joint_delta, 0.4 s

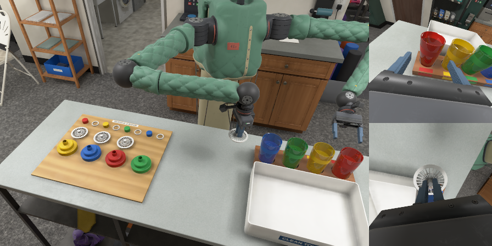R joints 92 48 -90 116 -89 91 -22, 692 -171 197, -1 0 -100, -100 1 1, 13. L joints 96 73 -117 124 -3 -26 -88, 767 319 153, 85 -39 -34, -42 -91 0, 92. Torso joints 740. Base. Camera 1441 -554 987, -73 14 -67, 18 98 1

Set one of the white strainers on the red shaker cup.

R505395504432505502538496 L500500500501500499500500 B500500500
